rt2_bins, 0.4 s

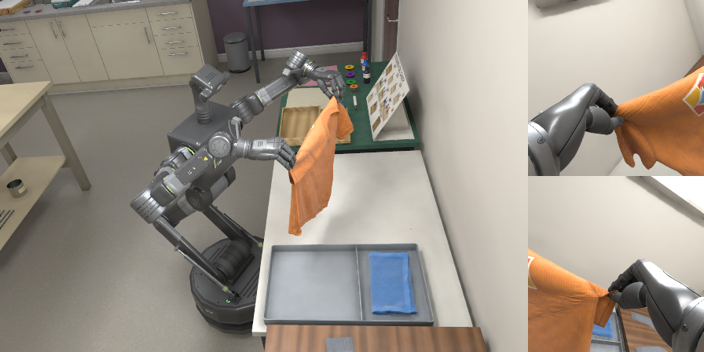R 555 -201 494, 46 44 -77, 80 17 57, 0, tips 14 42 124, 22 51 126, 2 48 126, -13 47 122, -28 49 109. L 531 180 494, 55 -21 -81, -82 6 -58, 0, tips 15 -38 125, 22 -51 126, 5 -48 126, -13 -47 121, -27 -49 110. Base. Camera 1165 -1134 1305, -49 62 -61, 84 53 -13

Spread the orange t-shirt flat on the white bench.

0 120 135 120 127 133 126 255 128 128 128 128 128 128 128 128 128 128 128 128 128 128 128 144 129 120 130 129 117 255 128 128 128 128 128 128 128 128 128 128 128 128 128 128 128 128 128 128
